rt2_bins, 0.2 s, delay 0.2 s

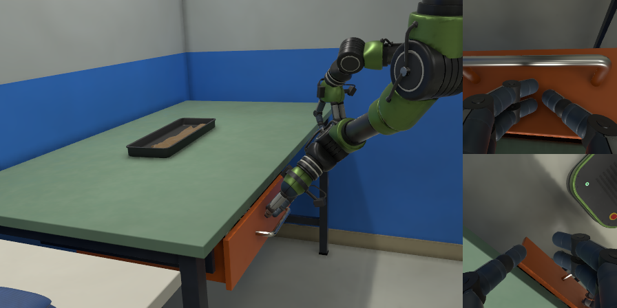R 354 -266 882, 7 0 -100, -76 64 -6, 28, tips 0 -23 145, 12 22 147, -12 22 147. L 445 24 738, 61 -14 -78, 20 98 -2, 3, tips 0 11 146, 12 -10 147, -12 -9 146. Base. Camera 136 1033 1204, 36 -89 -28, -93 -36 -5

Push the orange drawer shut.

0 128 128 128 128 128 128 199 128 128 128 128 128 128 128 128 128 131 128 128 128 128 128 247 128 128 128 128 128 128 128 128 128 128 128 128
